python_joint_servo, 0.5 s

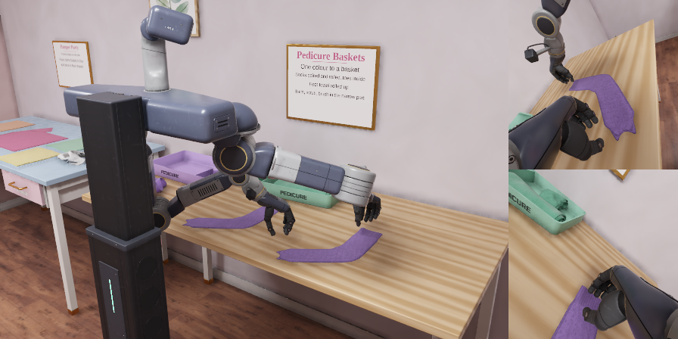R joints 54 73 -102 70 64 -35 24, 623 -308 63, 5 4 -100, 99 9 5, 27, tips 15 26 124, 21 68 126, 4 68 125, -12 68 121, -28 70 109. L joints -29 16 -21 97 5 -72 4, 380 -135 69, 2 -6 -100, -67 74 -6, 27, tips 15 -26 125, 21 -68 125, 4 -68 126, -13 -69 122, -28 -70 109. Torso joints 608. Base. Camera -741 -921 751, 74 59 -32, 61 -79 -2
right.servo_j([0.943, 1.283, -1.784, 1.223, 1.124, -0.603, 0.411])
right.gripper.move(0.027)
right.move_thumb(0.015, 0.026, 0.124)
right.move_index(0.021, 0.068, 0.126)
right.move_middle(0.004, 0.068, 0.125)
right.move_ring(-0.012, 0.068, 0.121)
right.move_little(-0.028, 0.070, 0.109)
left.servo_j([-0.501, 0.286, -0.365, 1.701, 0.090, -1.258, 0.070])
left.gripper.move(0.027)
left.move_thumb(0.015, -0.026, 0.125)
left.move_index(0.021, -0.068, 0.125)
left.move_middle(0.004, -0.068, 0.126)
left.move_ring(-0.013, -0.069, 0.122)
left.move_little(-0.028, -0.070, 0.109)
torso.move(0.608)
base.move(0.000, 0.000, 0.000)

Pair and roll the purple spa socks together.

right.servo_j([0.887, 1.244, -1.766, 1.091, 1.111, -0.572, 0.418])
right.move_thumb(0.015, 0.025, 0.125)
right.move_middle(0.004, 0.068, 0.126)
left.servo_j([-0.584, 0.337, -0.414, 1.557, 0.111, -1.158, 0.095])
left.gripper.move(0.028)
left.move_index(0.021, -0.069, 0.126)
left.move_ring(-0.013, -0.068, 0.122)
